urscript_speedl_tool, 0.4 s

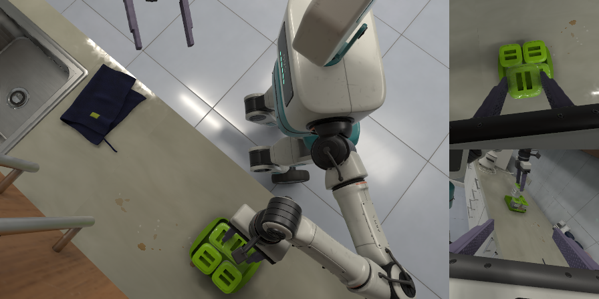R -151 718 432, 19 29 -94, -87 -39 -29, 128. L 38 804 -85, -26 92 -30, -75 0 66, 68. Camera 970, 0 98 20, 100 0 0

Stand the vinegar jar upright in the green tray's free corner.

speedl(in_tool([0.000, 0.000, 0.000, 0.00, 0.00, 0.00]), a=5) # right
rq_move(0) # right
speedl(in_tool([0.016, -0.102, 0.011, 0.00, 0.00, 0.00]), a=5) # left
rq_move(139) # left
